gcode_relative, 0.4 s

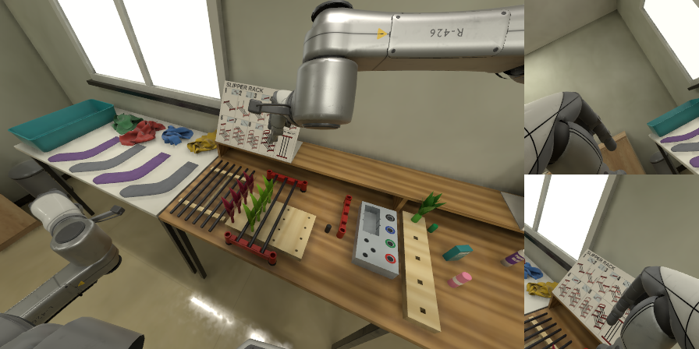R 558 93 454, 25 30 -92, 93 17 31, 14, tips 15 29 134, 17 73 136, 7 47 80, -11 43 71. L 353 638 260, 34 64 -68, -15 -68 -72, 14, tips 15 -29 134, 17 -72 135, 7 -47 80, -11 -44 71. Base. Camera 134 21 713, 71 16 -69, 22 -98 0

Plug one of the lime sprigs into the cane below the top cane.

T1 G91 G1 X6.1 Y-2.6 Z-12.0 A0.3 B0.6 C0.0 S14.3
T2 G91 G1 X0.0 Y0.0 Z0.0 A0.0 B0.0 C0.0 S14.1
M100 (base) -0.1 -0.3 0.0
